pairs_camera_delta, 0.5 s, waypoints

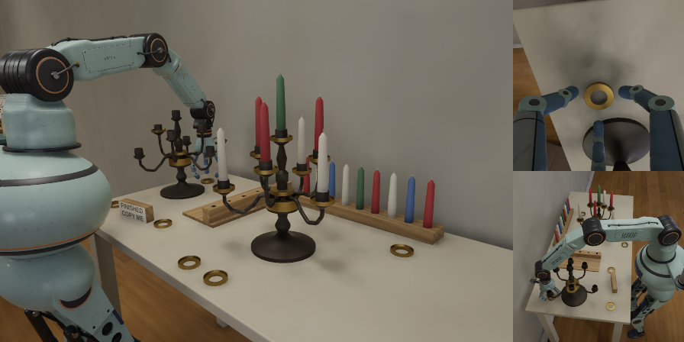R -197 9 1564, 4 96 26, 16 25 -95, 67, tips 0 -42 147, 36 21 146, -36 21 147. Base. Camera 1172, -3 -96 -26

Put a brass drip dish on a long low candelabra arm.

position x=+2 y=+22 z=+6 grip=+1 thumb thumb_x=+0 thumb_y=+0 thumb_z=+0 index index_x=+0 index_y=+0 index_z=+0 middle middle_x=+0 middle_y=+0 middle_z=+0 | base forward=+0 left=+0 turn_left=+0.0
